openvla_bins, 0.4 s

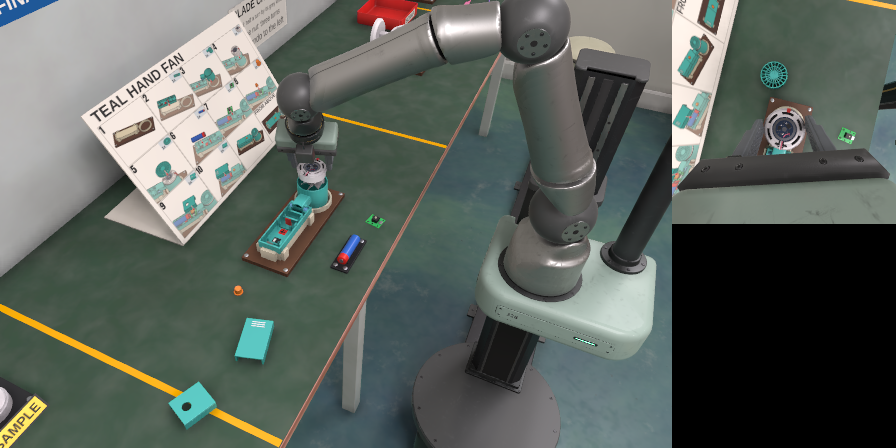R -49 -124 1093, 5 37 93, 99 8 -8, 59. Base. Camera 775, 0 -72 -69

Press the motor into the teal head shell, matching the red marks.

128 133 133 128 128 128 119 128 128 128
